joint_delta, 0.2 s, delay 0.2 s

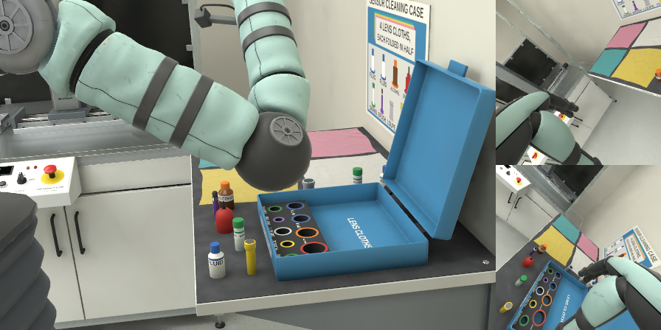R joints -4 55 33 126 102 -117 52, 335 -448 375, 0 0 -100, 100 0 0, 81, tips 13 -10 103, 18 89 104, 3 89 105. L joints 86 31 -65 101 94 -116 122, 466 -14 417, 0 0 -100, -100 0 0, 81, tips 13 10 103, 18 -89 104, 3 -89 105. Torso joints 458. Base. Camera -629 -569 591, 93 14 -34, 13 -99 -7

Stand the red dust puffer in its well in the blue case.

R502501497499499500502500 L499500501498499501497500 B566530389
